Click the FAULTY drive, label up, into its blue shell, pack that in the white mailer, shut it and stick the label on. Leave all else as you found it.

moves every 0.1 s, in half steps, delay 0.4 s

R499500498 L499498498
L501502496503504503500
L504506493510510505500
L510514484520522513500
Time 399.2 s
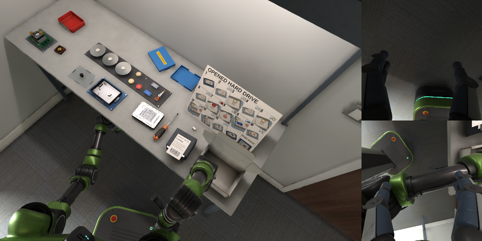C566 R504740257499599515567490573126t500425646i512574647m488574647e541754301 L419888397503599514597500478126t500575645i512426647m488426647e391826308

L516520476533538519500
L521522466540548528500
L524520461545556530500
L525512457545558532500
L522506454544560535500
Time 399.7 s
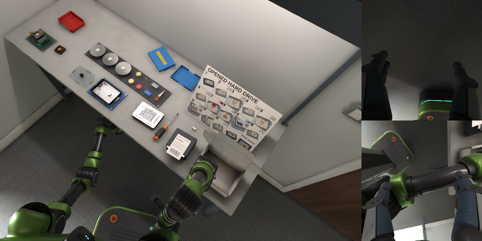C566 R504740257499599515567490573126t500425646i512574647m488574647e541754301 L420890396500598521595507470126t500575645i512426647m488426647e391828305

L521498450543560537500
L520494448543560537500
L519488444541560538500
L516482443539560540500
L516476441538560543500
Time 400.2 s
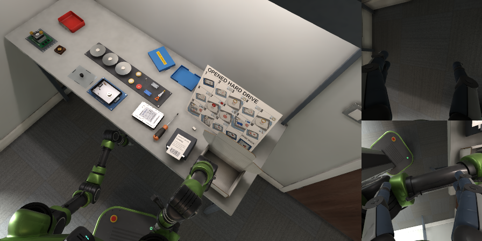C566 R504740257499599515567490573126t500425646i512574647m488574647e541754301 L424893388495584554570541442126t500575645i512426647m488426647e394840287

L515472437534560544500
L514468435532560545500
L514466435533560547500
L512464436531560547500
L512460434529558550500
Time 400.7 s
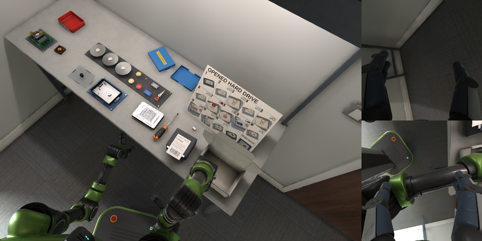C566 R504740257499599515567490573126t500425646i512574647m488574647e541755301 L428889376505563578523575438126t500575645i512426647m488426647e391847266

L511458432529558550500
L511456432528558552500
L511456432528556552500
L509454433526556553500
L508452431527554555500
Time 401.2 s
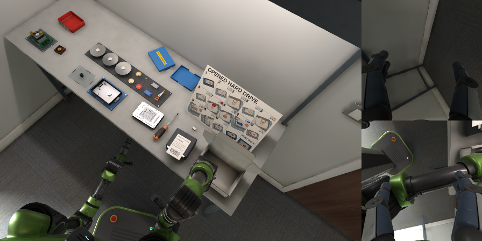C566 R504740257499599515567490573126t500425646i512574647m488574647e541755301 L431881362523547585470586460126t500575645i512426647m488426647e385850248

L507450431527554557500
L507450431525554557500
L507450433525552557500
L507450433525552557500
L507448433526550559500
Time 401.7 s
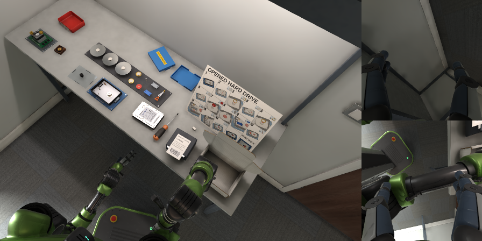C566 R504740257499599515567490573126t500425646i512574647m488574647e541755301 L433871347541542581428570500126t500575645i512426647m488426647e376849233

L505448434526548559500
L504450436525546557500
L503458447523540548500
L501470460517530535500
L499482477511518522500
